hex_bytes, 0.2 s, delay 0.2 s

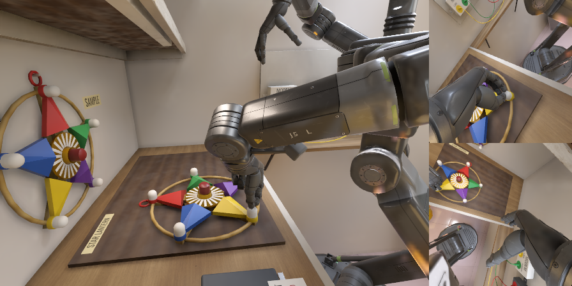R 216 -61 740, 40 91 -7, -89 40 23, 96, tips 15 -12 123, 21 106 124, 4 106 125, -13 107 122, -28 104 102. L 76 284 416, 1 100 0, -39 0 -92, 0, tips 15 -40 122, 23 -56 125, 6 -55 124, -10 -40 64, -21 -40 58. Base. Camera 1211, -1 31 95, 100 4 0

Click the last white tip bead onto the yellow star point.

7FB7FB8018008008000008008008008008008008008008008008008008008008007FD7F3843800800800F208017EE804800800800800800800800800800800800800800800800
